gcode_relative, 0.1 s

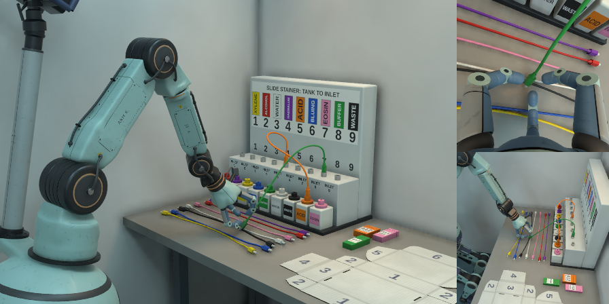R 528 39 41, 60 -8 -80, -22 -97 -7, 32, tips 0 -24 133, 20 12 133, -21 12 133. Base. Camera -595 -1218 610, 63 75 -21, 76 -65 0

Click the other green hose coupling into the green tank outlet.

G91 G1 X1.1 Y-0.9 Z0.1 A0.1 B0.5 C0.9 S31.8
